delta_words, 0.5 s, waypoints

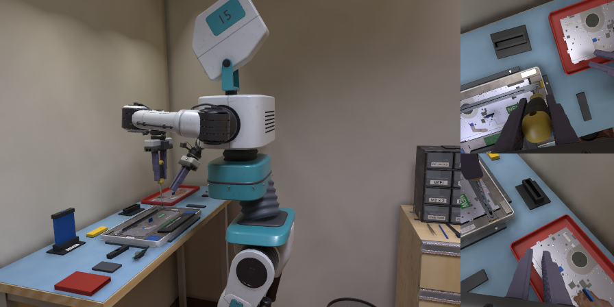R -282 377 1544, -53 78 -33, -52 1 85, 16. L -308 291 1392, 0 100 0, 48 0 88, 33. Base. Camera 449, 0 14 99, 100 2 0

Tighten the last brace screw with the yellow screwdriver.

R right 0 L left 1 down 5 near 1 ccw 47 close 10 B500500500
